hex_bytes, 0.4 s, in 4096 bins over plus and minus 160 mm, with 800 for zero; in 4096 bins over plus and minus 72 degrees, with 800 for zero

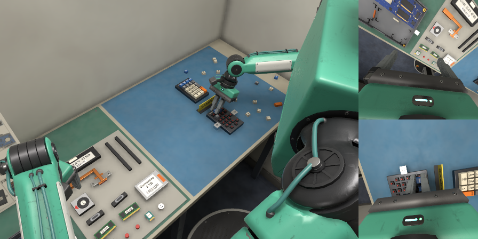R 204 885 823, -26 93 -25, -68 1 73, 14. L -250 686 297, 0 100 0, 39 0 92, 110. Base. Camera 943, 4 76 65, 100 -6 0

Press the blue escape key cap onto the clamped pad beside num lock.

82E811851800800800FFF800800800800800800000800800800
